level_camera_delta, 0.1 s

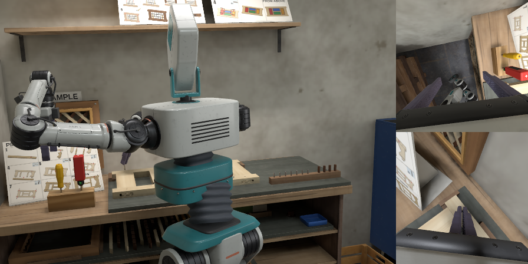R -402 516 1966, -38 89 24, 54 0 84, 5. L -540 314 1359, 0 100 0, -17 0 98, 128. Base. Camera 620, -1 19 98, 100 4 0

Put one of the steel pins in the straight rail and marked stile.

R500504499500499500495 B500500500
